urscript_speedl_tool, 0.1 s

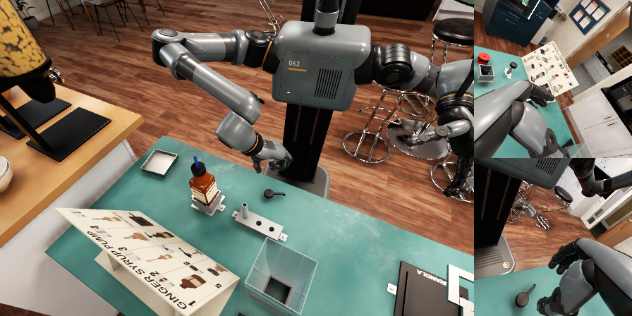R 63 592 468, 0 100 0, 97 0 24, 52, tips 17 13 124, 27 81 124, 6 81 124, -13 40 66. L 365 395 301, -83 26 -50, -56 -32 76, 96, tips 17 13 122, 29 -106 124, 6 -107 125, -18 -107 121. Base. Camera 1523, -5 76 65, 100 6 0

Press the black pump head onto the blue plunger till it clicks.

speedl(in_tool([-0.004, 0.004, 0.126, -0.01, 0.00, -1.21]), a=5) # right
rq_move(117) # right
set_thumb([0.000, 0.000, 0.000]) # right
set_index([0.000, 0.000, 0.000]) # right
set_middle([0.000, 0.000, 0.000]) # right
set_ring([0.000, 0.000, 0.000]) # right
speedl(in_tool([0.000, 0.000, 0.000, 0.00, 0.00, 0.00]), a=5) # left
rq_move(0) # left
set_thumb([0.000, 0.000, 0.000]) # left
set_index([0.000, 0.000, 0.000]) # left
set_middle([0.000, 0.000, 0.000]) # left
set_ring([0.000, 0.000, 0.000]) # left
set_base([0.000, 0.000, 0.00])
